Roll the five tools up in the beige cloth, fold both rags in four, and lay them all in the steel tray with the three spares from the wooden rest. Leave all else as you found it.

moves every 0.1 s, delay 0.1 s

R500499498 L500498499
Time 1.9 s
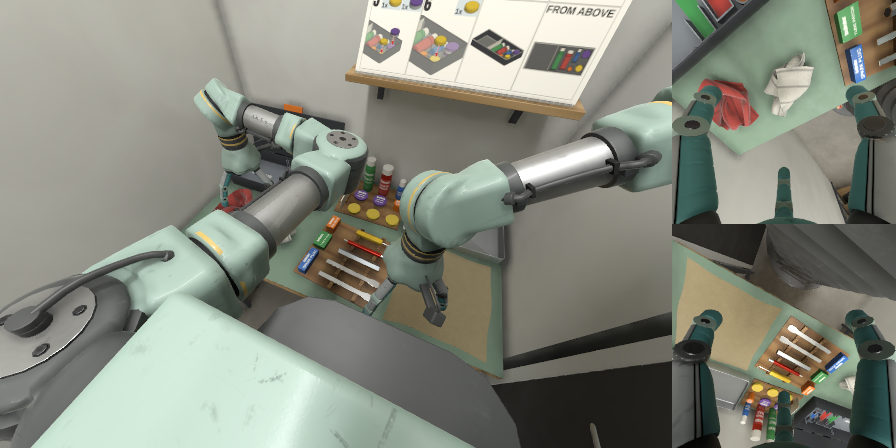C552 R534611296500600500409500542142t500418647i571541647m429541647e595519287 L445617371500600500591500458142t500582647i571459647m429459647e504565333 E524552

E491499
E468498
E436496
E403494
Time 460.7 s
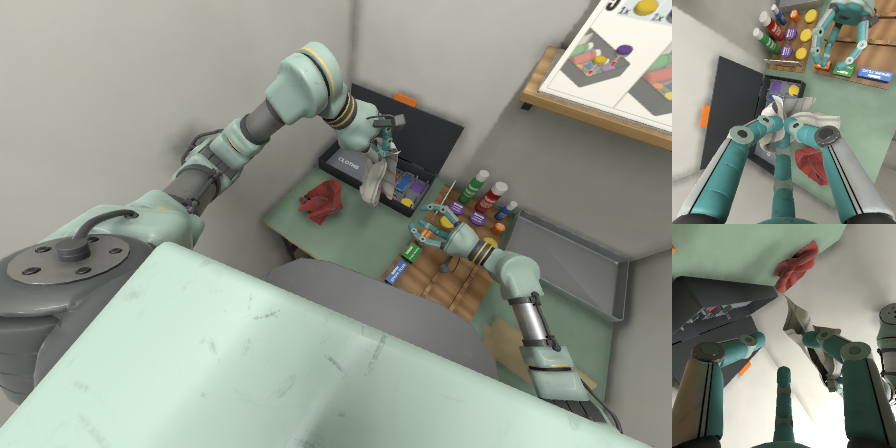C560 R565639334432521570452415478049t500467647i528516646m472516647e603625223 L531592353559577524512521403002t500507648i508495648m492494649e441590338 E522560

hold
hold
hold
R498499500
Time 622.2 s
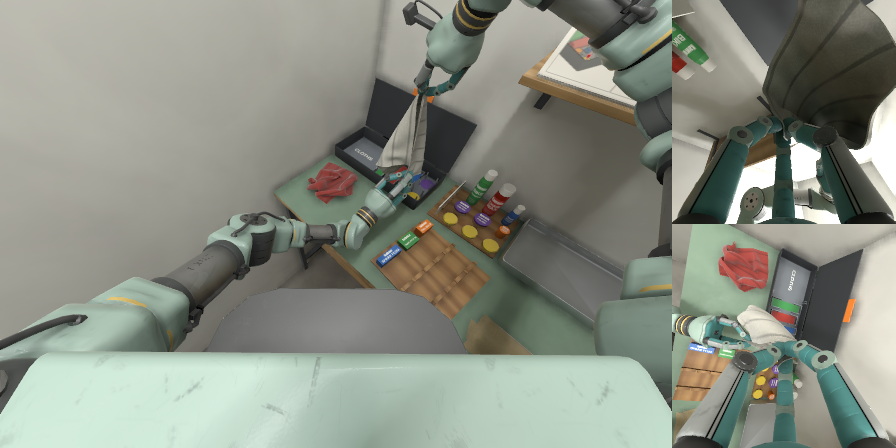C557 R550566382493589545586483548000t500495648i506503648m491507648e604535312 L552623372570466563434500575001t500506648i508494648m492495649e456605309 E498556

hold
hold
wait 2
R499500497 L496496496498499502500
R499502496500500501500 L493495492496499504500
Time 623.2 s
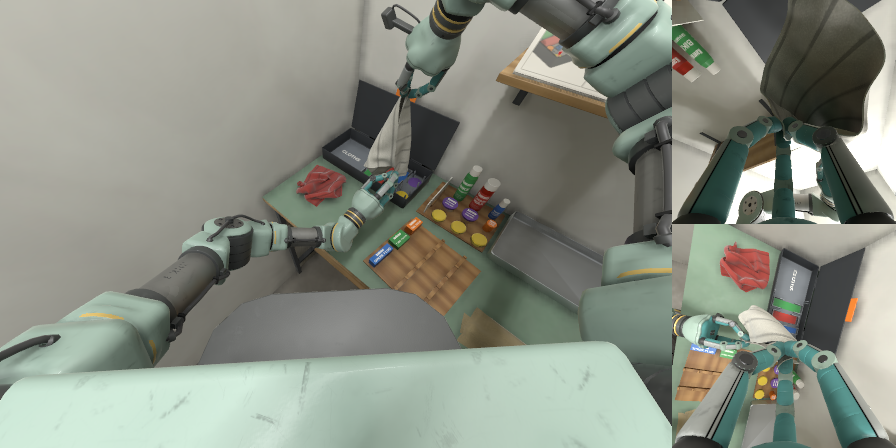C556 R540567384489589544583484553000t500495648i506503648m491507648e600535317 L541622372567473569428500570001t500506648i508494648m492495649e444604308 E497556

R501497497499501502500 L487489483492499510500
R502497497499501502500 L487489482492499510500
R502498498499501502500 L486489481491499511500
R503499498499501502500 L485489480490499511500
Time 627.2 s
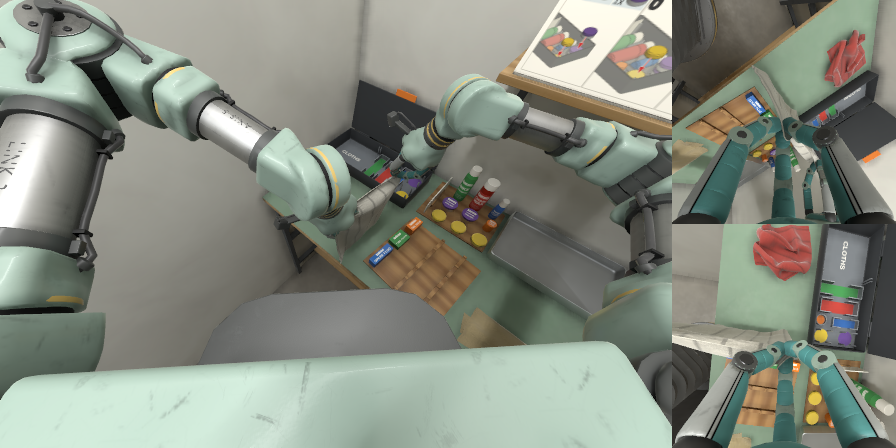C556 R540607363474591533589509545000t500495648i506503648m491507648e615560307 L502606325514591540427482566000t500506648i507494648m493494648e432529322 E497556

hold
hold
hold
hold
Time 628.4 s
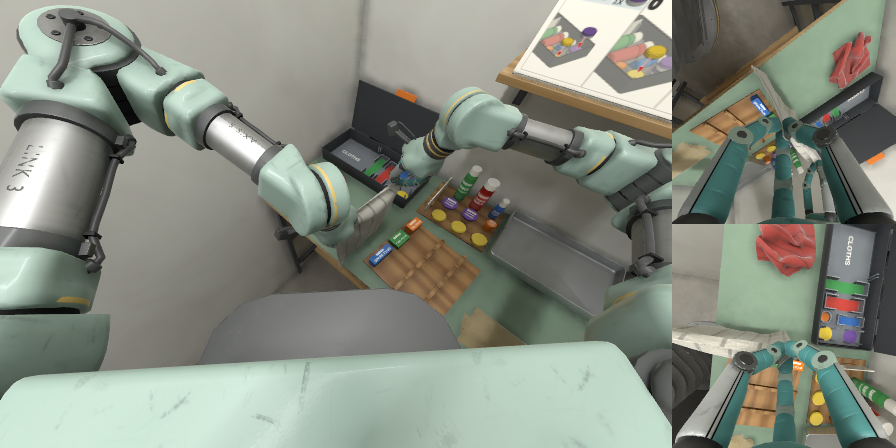C556 R540611360474591533589510545000t500495648i506503648m491507648e616562305 L502610321514591540427482566000t500506648i507494648m493494648e434532323 E497556

R489505510 L487506508
R484504515 L483505513
R480504520 L478505518
R477503523 L475505520
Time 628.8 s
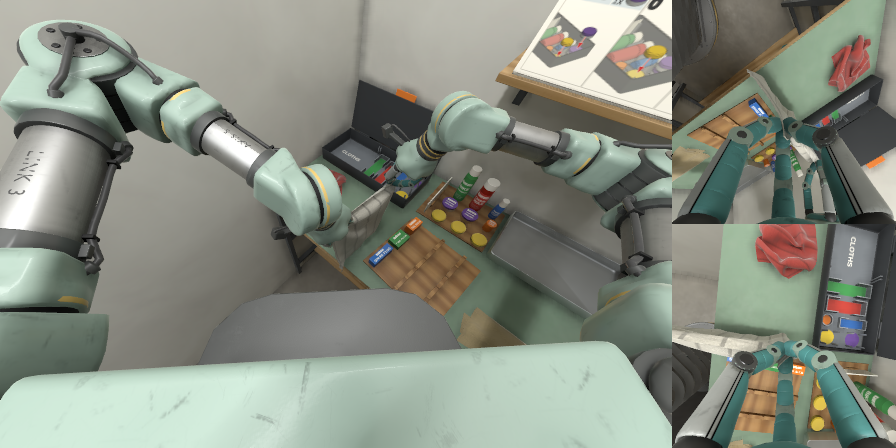C556 R538613362474591533589510545000t500495648i506503648m491507648e614564308 L499612324514591540427482566000t500506648i507494648m493494648e429534323 E497556

R476504524e472510519 L474506521
R476505524 L474507522
R477506523 L475508521
R478508523 L475509521
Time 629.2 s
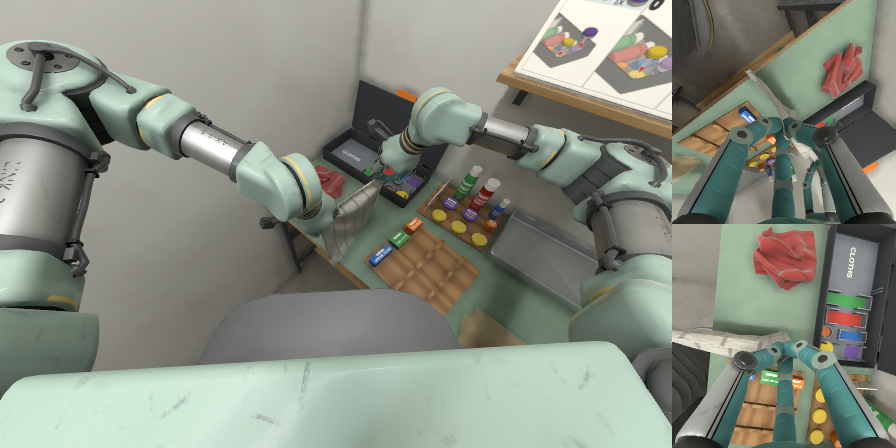C556 R530615370474591533589510545000t500495648i506503648m491507648e606566314 L492614331514591540427482566000t500506648i507494648m493494648e419538320 E497556

R478510522 L476511521
R478512522 L475513521
R478513522 L476515520
R479514521 L476515519
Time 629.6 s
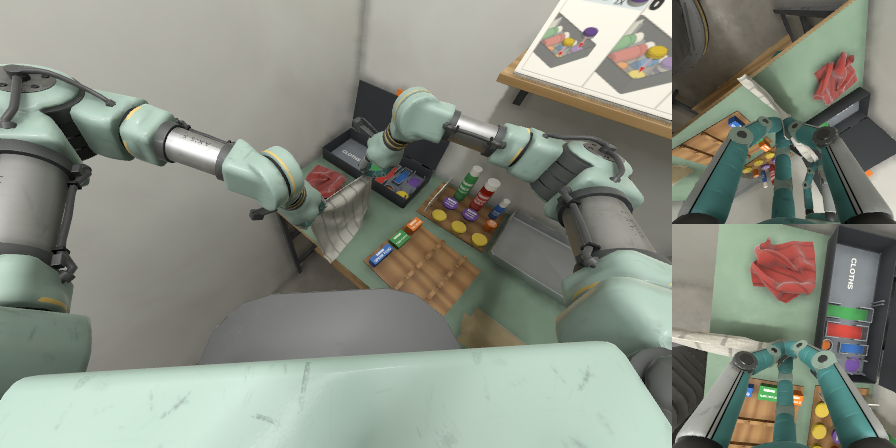C556 R523619377474591533589510545000t500495648i506503648m491507648e597569318 L485618338514591540427482566000t500506648i507494648m493494648e410543317 E497556

R480515520 L478517518
R482516519 L479518517
R484518518 L480519516
R485519517 L481520515
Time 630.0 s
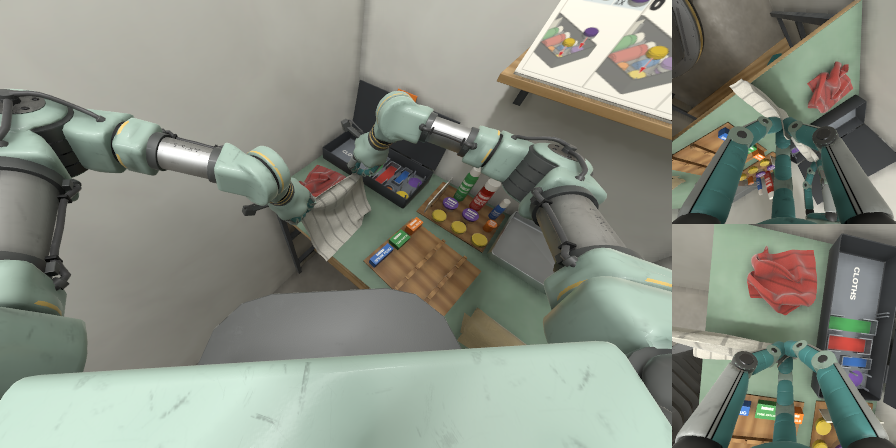C556 R515625384474591533589510545000t500495648i506503648m491507648e586573322 L477624345514591540427482566000t500506648i507494648m493494648e402549314 E497556

R486519515 L483521514
R488520514 L485521512
R490520512 L487521510
R492520510 L488521508
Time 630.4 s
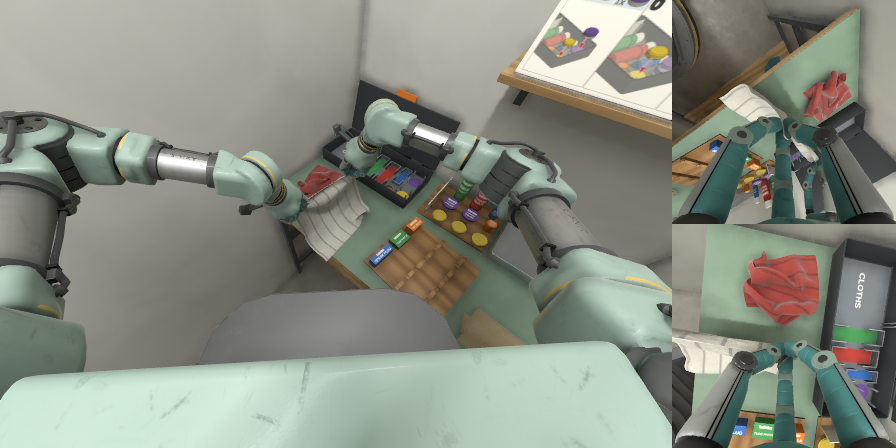C556 R511631388474591533589510545000t500495648i506503648m491507648e580576323 L473630350514591540427482566000t500506648i507494648m493494648e400553312 E497556

R493519508 L490521507
R495519506 L492520505
R498513505 L494514503
R500506503
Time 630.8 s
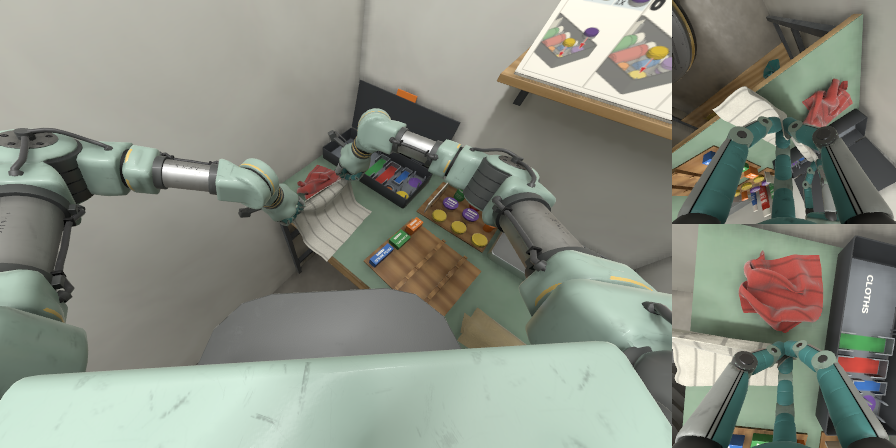C556 R508638391474591533589510545000t500495648i506503648m491507648e575580323 L470637352514591540427482566000t500506648i507494648m493494648e398558311 E497556

hold
hold
L499500498
hold
R501502501 L499504498500500501500
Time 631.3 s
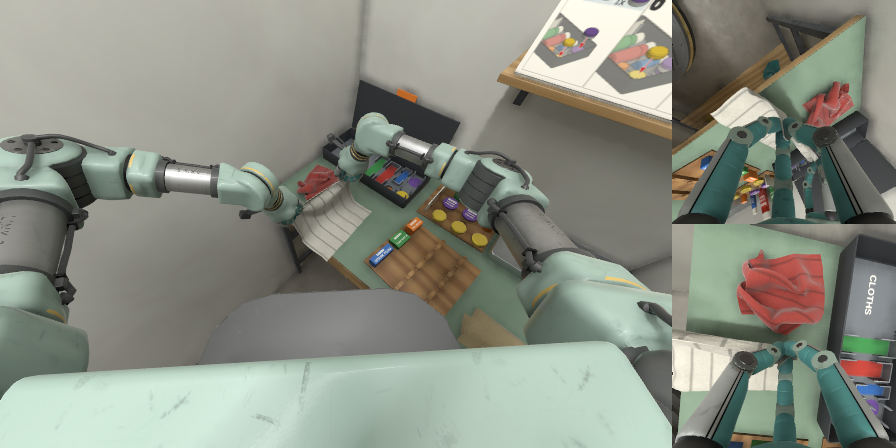C556 R507640392474591533589509545000t500495648i506503648m491507648e574581323 L469639353514591540427482566000t500506648i507494648m493494648e398560311 E497556

R499509504502500500500 L500511498501500503500
R498515505502500501500 L501517498502500504500
R499517505503500502500 L503519497503501505500
R503516503 L505518496503501505500
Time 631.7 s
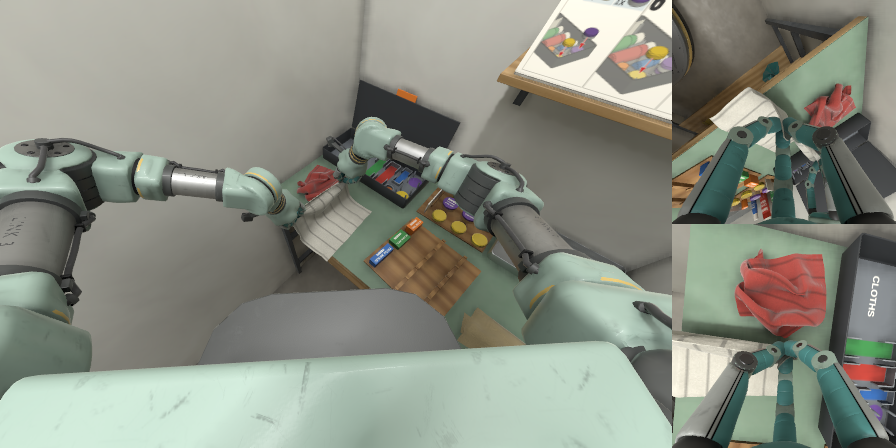C556 R506643393473590534589510545000t500495648i506503648m491507648e573582323 L470643353512590541428480566000t500506648i507494648m493494648e399562311 E497556

R507513499503500502500 L508515493503500505500
R512510496503500502500 L512512490503500505500
R516508492503500502500 L516510486503500505500
R520508489503500502500 L519510484503500505500
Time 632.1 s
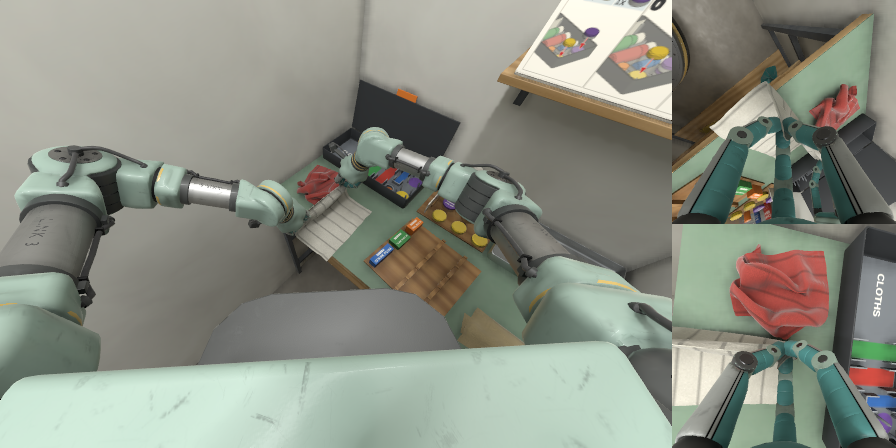C556 R509649392470588536588511546000t500495648i506503648m491507648e575587320 L473648351507589544430473566000t500506648i507494648m493494648e406567314 E497556

R522508488503501502500i465480467 L520510483503500505500
R524509486502501502500 L521511482503501505500
R524510486502500502500 L521512481503501505500
R524511486502500502500 L521513481503501505500
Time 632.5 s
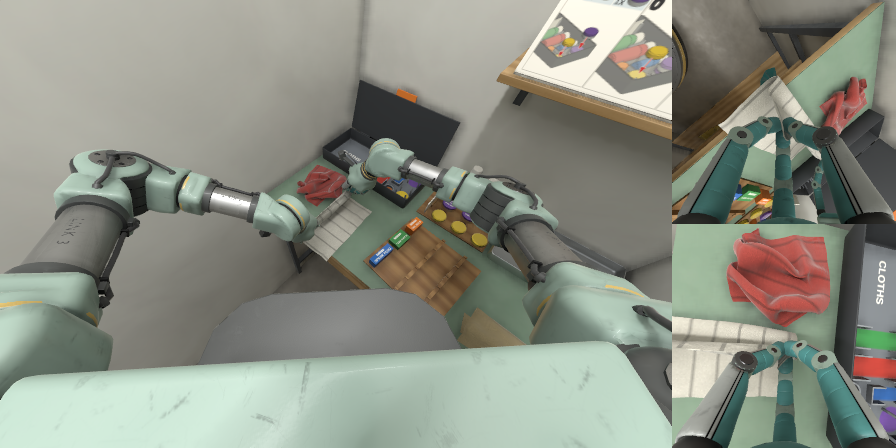C556 R514651389468587538588512546000t500495648i506503648m491507648e582590317 L479651347503588547431468565000t500506648i507494648m493494648e412570316 E497556

R523513487503500502500 L520515481503500504500
R521514487503500502500 L519516483503500504500
R520514488503500502500 L517516484503500505500
R518514489 L515516485503500505500
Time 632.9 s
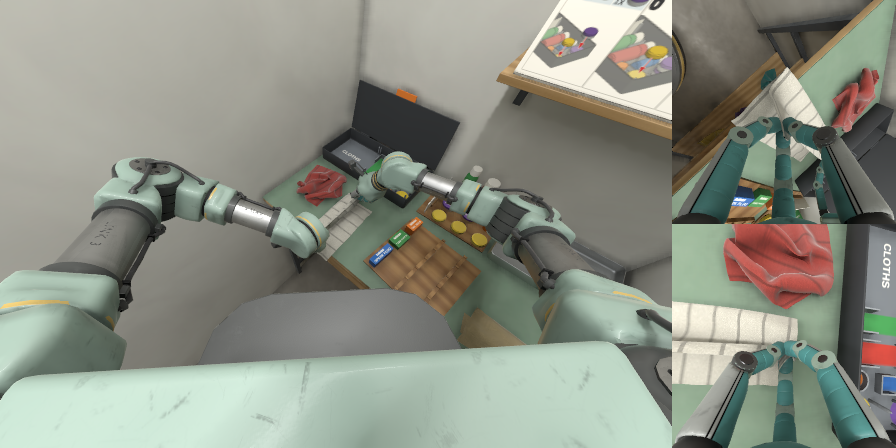C556 R520656384465585540587514547000t500495648i506503648m491507648e589593312 L485656342500587549433463565000t500506648i507494648m493494648e421576318 E497556

R516513490503500502500 L513515486503500505500
R514512492 L510515487503500505500
R511510493503501502500 L509513489503500504500
R508507495 L506511491502500504500
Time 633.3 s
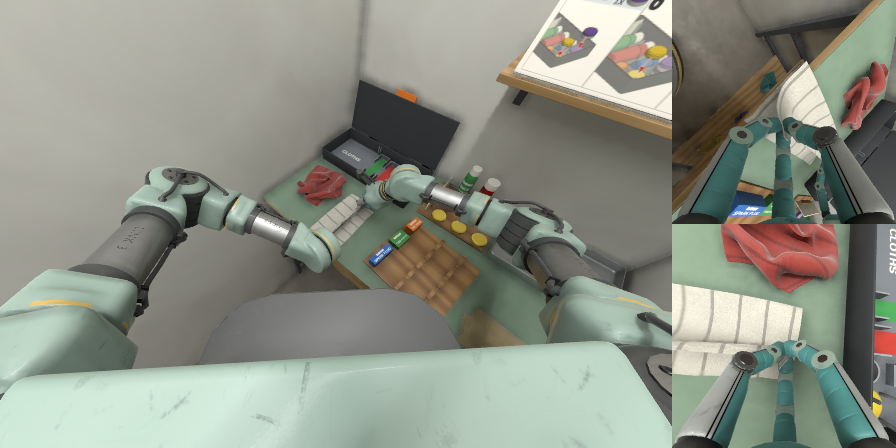C556 R525662380463583542587515547000t500495648i506503648m491507648e595597306 L490662338495585553436457563000t500506648i507494648m493495648e431582318 E497556

hold
hold
R502498501
R502498501
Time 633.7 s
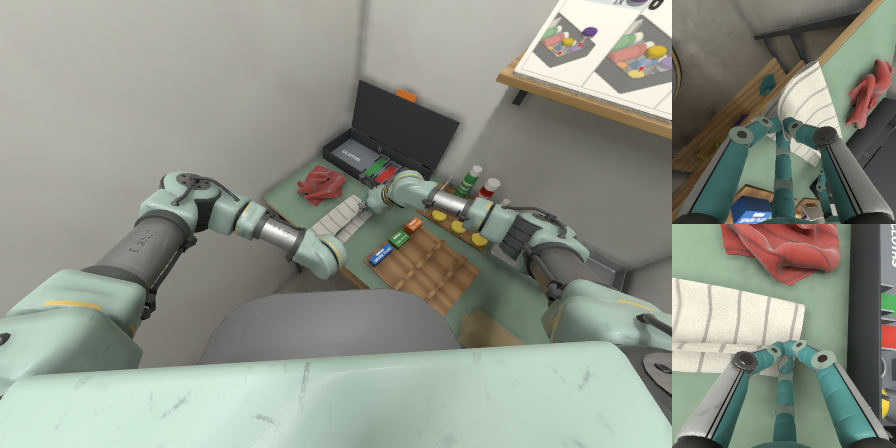C556 R526663380462582543587516547000t500495648i506503648m491507648e596598305 L491663337493584554437454563000t500506648i507494648m493495648e433584318 E497556

hold
R501497502 L498499498
R495490506 L496495500
R489483512 L494491503
R484479516e484489517 L491489505
R482479517e481488518 L490488507
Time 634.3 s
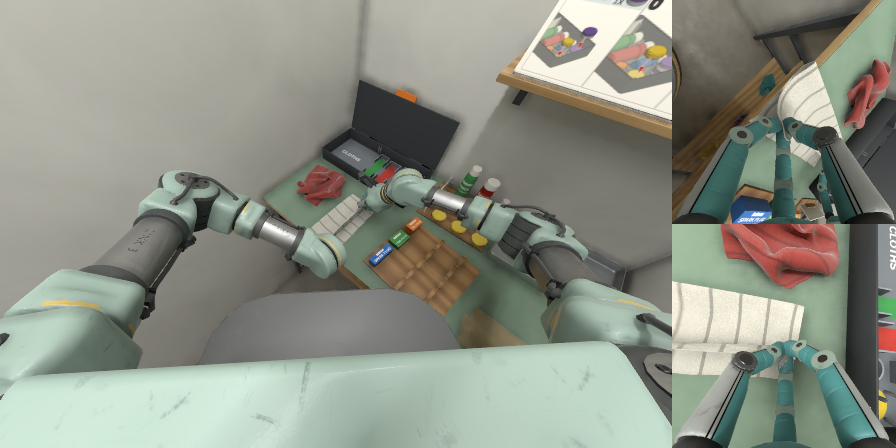C556 R525661381462582543587515547000t500495648i506503648m491507648e595597306 L490662338493584554437454563000t500506648i507494648m493495648e432583318 E497556

R480481518 L488487508
R480482518 L488486509
R481485516 L488488508
R485489513 L490490506
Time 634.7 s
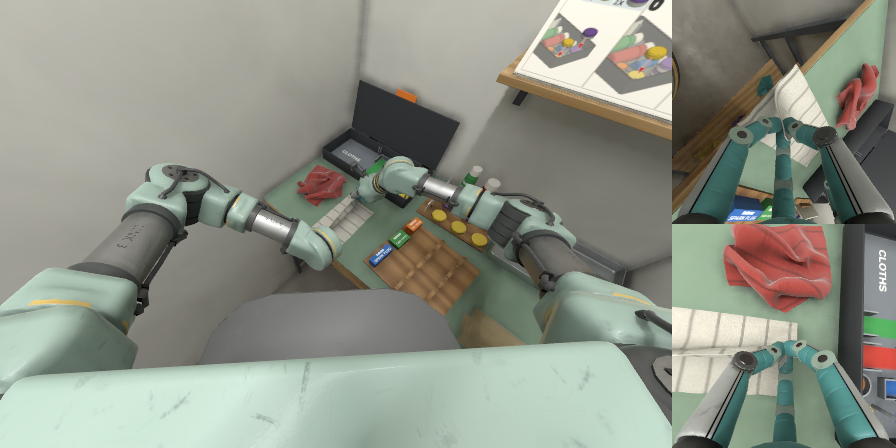C556 R517655387462582543587516547000t500495648i506503648m491508648e588594312 L487658341493584554437454563000t500506648i507494648m493495648e428579319 E497556

R493495507 L495495501
R502501501 L501501496
R509508496501500500500 L506506492
R513512493 L509510489
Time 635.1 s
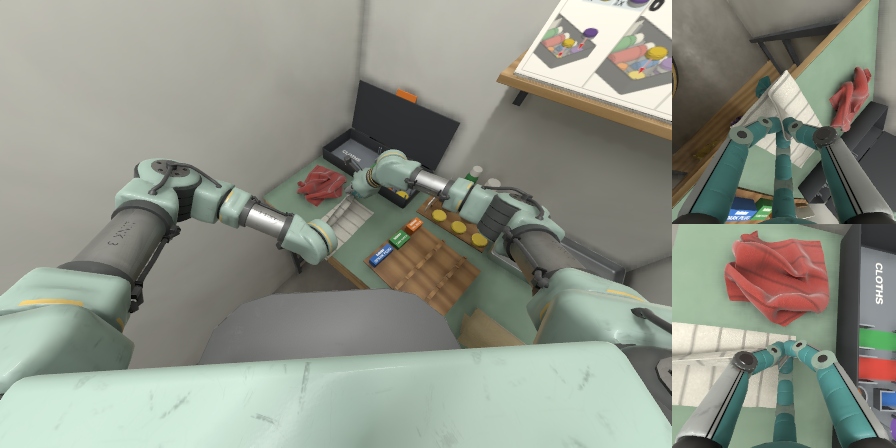C556 R515655389463582543587515547000t500495648i506503648m491508648e587594313 L486657342493584554437455563000t500506648i507494648m493495648e428578319 E497556

R514513492 L509511488
R514513492 L509512488
R513512492 L507512489
R511511493 L506512489
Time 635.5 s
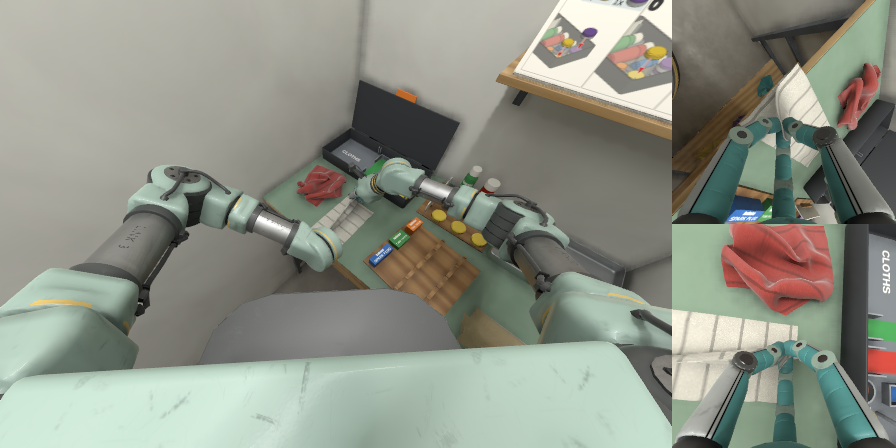C556 R518659386462582543587516547000t500495648i506503648m491508648e589596311 L489660340493584554437454563000t500506648i507494648m493495648e430581318 E497556

R508507496 L504508492
R506503498
hold
hold
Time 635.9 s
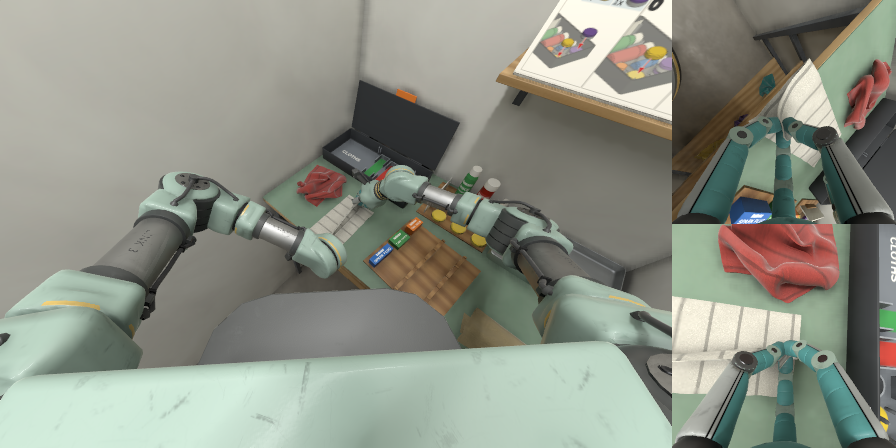C556 R521663384462582543587516547000t500495648i506503648m491508648e591598308 L491663338493584554437454563000t500506648i507494648m493495648e433584318 E497556

hold
Rt500530478i466481468 L499500496501500499500i466522468
R502498501t500521485i475486478m527482478 Lt500479485i475517477m526516477
R503498500t500501494i494498492m508493491 L499500496500500500500t500498495i494506492m507505492
Rt500488499i509506498m493501498 Lt500512499i508497498m492496498
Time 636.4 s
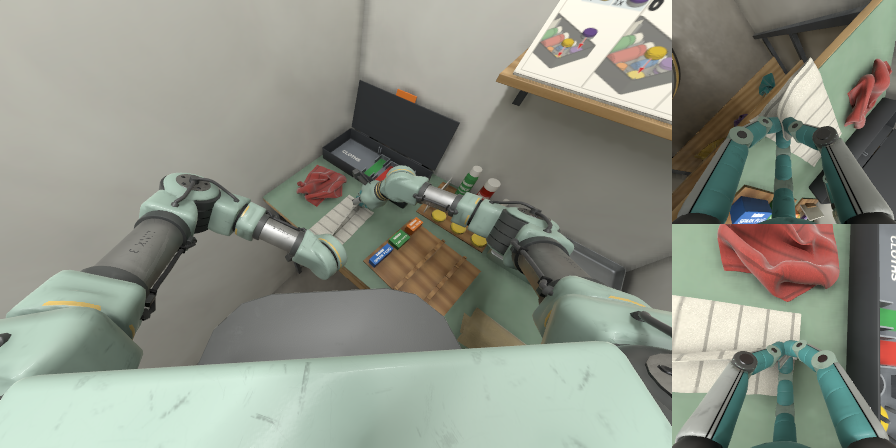C556 R521663384462582543587516547000t500495648i506502648m491507648e591598308 L491664337493584554437454562001t500506648i507494648m493495648e433585317 E497556

R503497499t500485499i512509499m491504498 L500499497t500514499i511496499m489495499
Rt500485500i513510501m490505500 Lt500514500i512494500m488494500
R501498497t500493500i507505501m494503501 L501499498t500506500i507497501m493497501
R502498496t500499500i502501501m498501501 L501498497i502499501m498499501
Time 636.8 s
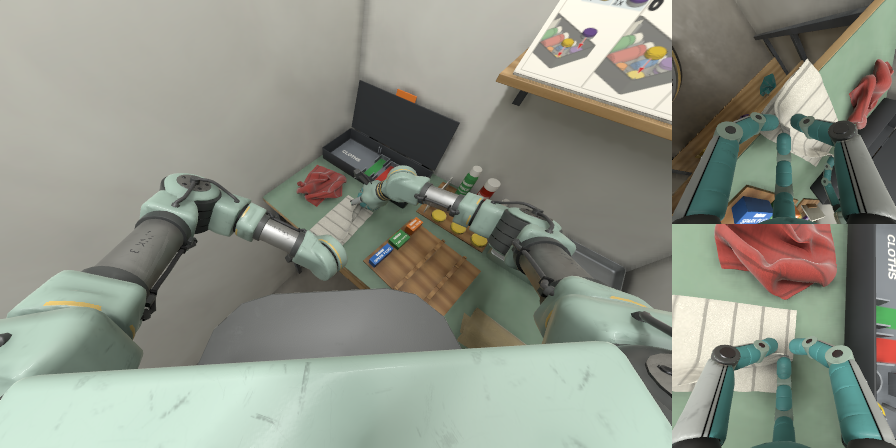C556 R522663384462582543587515547021t500481646i516509646m484509646e592598308 L491664337493584554437454563021t500519646i516491646m484491646e433585318 E497556

R508496491 L503496492t500499501
R514493486 L506493487
R519489481 L508491483m501500500
R520485479t500495500i504502500m496503500 L508488481t500504500i504498500m497498500
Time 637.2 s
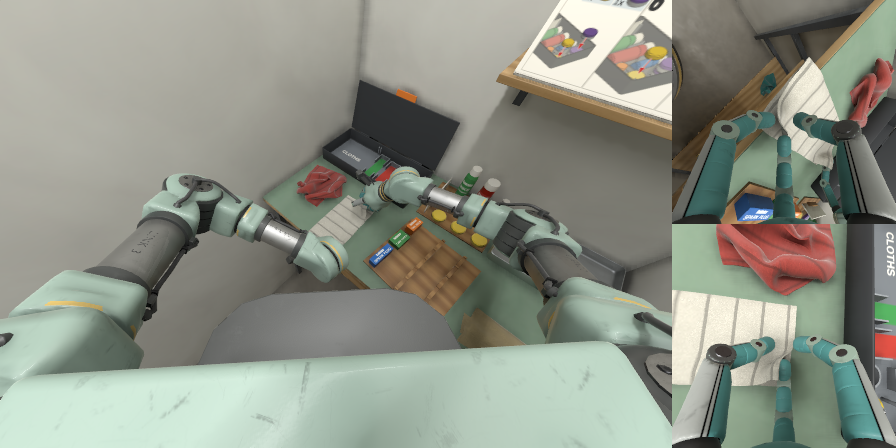C556 R525662382463582544587515547025t500480646i518510647m482510647e595598306 L492663335493584554437454563025t500521647i518490647m482490647e434585317 E497556

R521479478t500492500i507504500m494504500 L505484480t500509500i508495500m492495500
R521474478 L501480480t500509500
R520468478i504502500m496502500 L498477479
R518466478e528478491 L497476480
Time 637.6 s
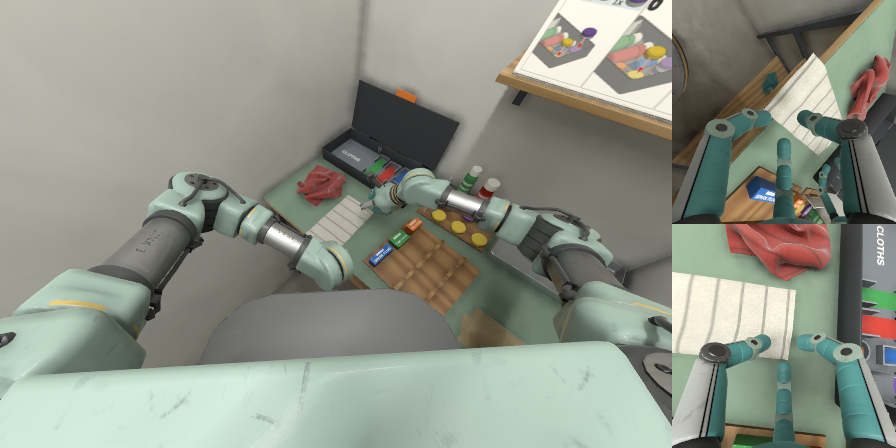C556 R532655375463582544587515547038t500472646i523514647m477513647e606593301 L494658328493584554437454563041t500529647i524486647m476486647e436583319 E497556

R513473484 L497481485
R507485490
hold
hold
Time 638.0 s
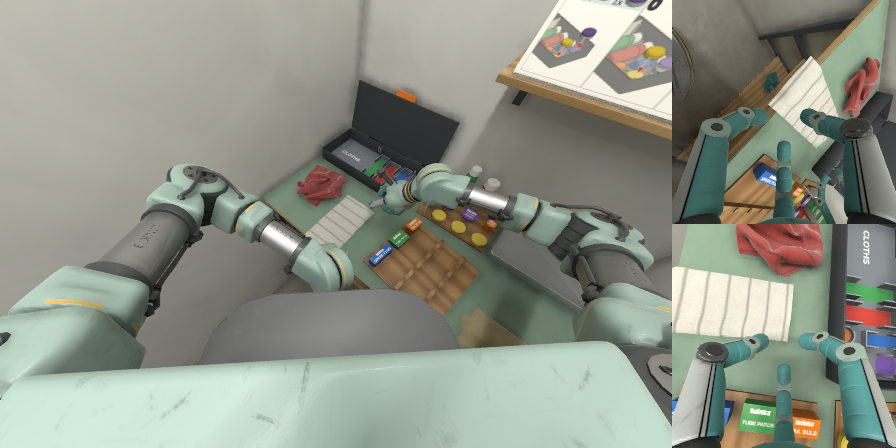C556 R537648370463582544587515547040t500472646i524514647m476514647e612589299 L493653324493584554437454563044t500530647i526485647m474485647e437581320 E497556

hold
hold
hold
R498498498 L499499498
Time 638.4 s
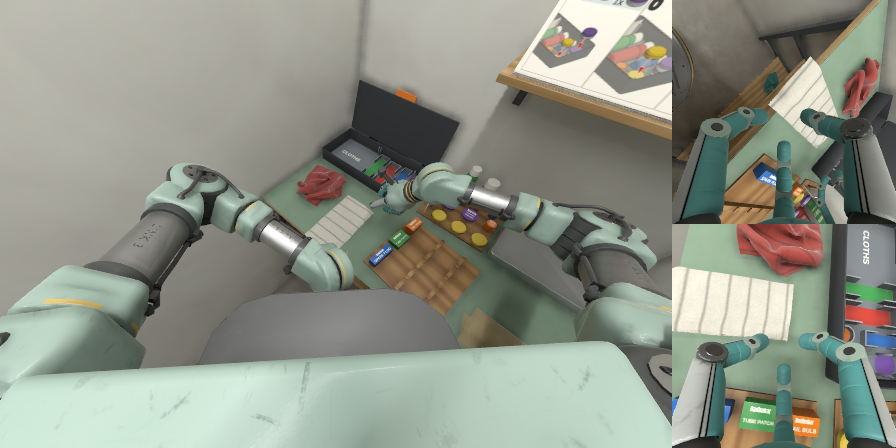C556 R537648370463582544587515547040t500472646i524514647m476514647e612589299 L493653324493584554437454563044t500530647i526485647m474485647e437581320 E497556

hold
hold
hold
L492501502503504495500t500503500i503498500m497498500
L485502505505508490500t500504500i504498500m496498500
